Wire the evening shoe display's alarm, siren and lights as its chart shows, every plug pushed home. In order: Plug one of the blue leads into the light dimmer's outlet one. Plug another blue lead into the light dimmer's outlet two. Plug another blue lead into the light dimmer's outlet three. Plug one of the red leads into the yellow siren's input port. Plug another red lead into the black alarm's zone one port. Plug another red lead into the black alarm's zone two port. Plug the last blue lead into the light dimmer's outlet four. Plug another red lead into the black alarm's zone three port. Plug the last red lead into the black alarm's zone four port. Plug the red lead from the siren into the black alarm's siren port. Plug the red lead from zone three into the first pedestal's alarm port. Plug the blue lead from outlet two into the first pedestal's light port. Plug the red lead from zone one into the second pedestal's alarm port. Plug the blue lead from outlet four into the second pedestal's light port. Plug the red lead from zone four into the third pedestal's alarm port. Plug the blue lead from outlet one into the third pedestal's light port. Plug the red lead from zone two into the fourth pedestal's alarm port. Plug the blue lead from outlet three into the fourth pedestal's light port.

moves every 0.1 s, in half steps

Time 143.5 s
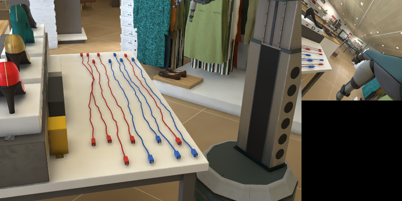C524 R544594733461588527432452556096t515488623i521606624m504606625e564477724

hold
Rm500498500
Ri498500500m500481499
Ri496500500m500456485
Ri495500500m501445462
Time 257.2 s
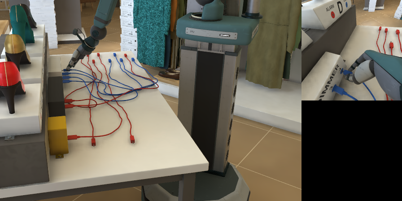C524 R405650669446570453474539588002t515534625i516558625m507545563e481525658

Rt502512496i502489496
Rt502514495i502487495
Rt502515495i502485495
Rt502516494i503484494
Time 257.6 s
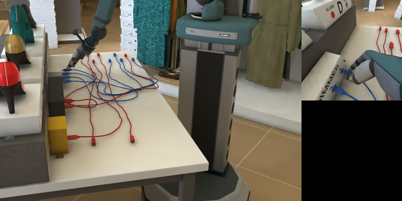C524 R405650669446570453474539588001t515535624i516558625m507545563e481525658

Rt502517494i503483494
R498500499t503519493i504481492
R496500499498502499500t504527488i505473487
R493500497495504496500t504528488i504471486
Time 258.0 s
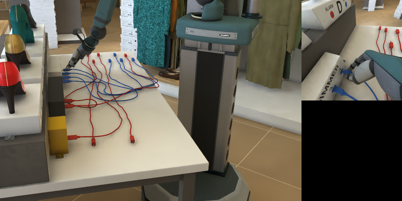C524 R404650670446570453476541588000t515536624i518558626m507545563e481525658

R488498493493506495500i503471485
R484498492491508494500t505528488
R482498491491508494500
R482498491493506495500
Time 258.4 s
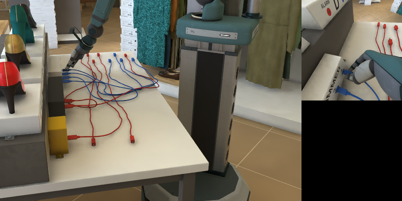C524 R403649669447570452483547587000t513537624i516558625m507545563e481525658

R481498493496504499500
R483500493498502499500
R486500492496502499500
R487500490496502499500
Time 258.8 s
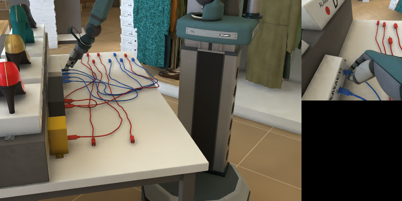C524 R402649668447570451486550586000t512537624i516559626m507545563e481525657

R488500493503496503500
R488500497510490508500t506526488
R492500499511488511500
R498500499510492508500
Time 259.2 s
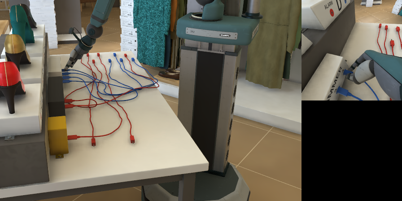C524 R402649669447570452479544587000t513537624i516559626m507545563e481525657

R502502501508492507500
R504502501510492508500
R504500501507494505500
R504500501t502525488i505473487
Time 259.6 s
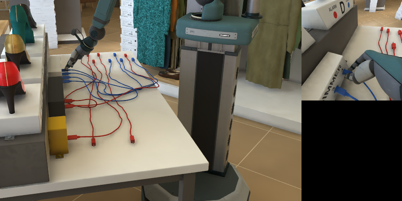C524 R403650669447570453473539588000t515537624i516558626m507545563e481526658

Rt502526488i505472487
Rt502528488i505471486
R502500501t501523491i504476490
Rt500509497i501491497
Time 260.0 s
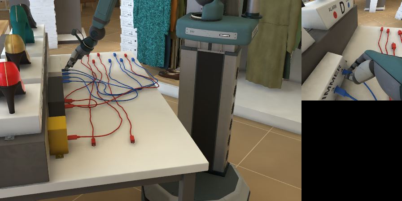C524 R403650669446570453473539588000t515536624i516558626m507545563e481526658

R498500499t500499500i500501500
Rt500498500i500503500
R500498500t501497500i500504500
R510486508500502500500
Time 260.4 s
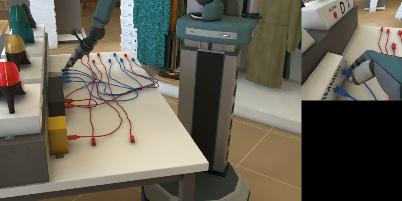C524 R403649669446570453473539588006t515533624i516562626m507545563e481526658

R522472515500504500500
R535460505502500501500t500499500m500500502
R542454486503496499500i499500500m500497504
R542464452504488500500m500499507
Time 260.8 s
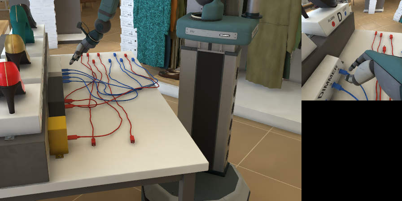C524 R411641669447571453472537589006t516532624i516563626m507543566e485516658

R538480418506480500500m500500504
R533492399506474500500t500499500m500500503
R531498394506470500500m500500502
R529498393508470501500
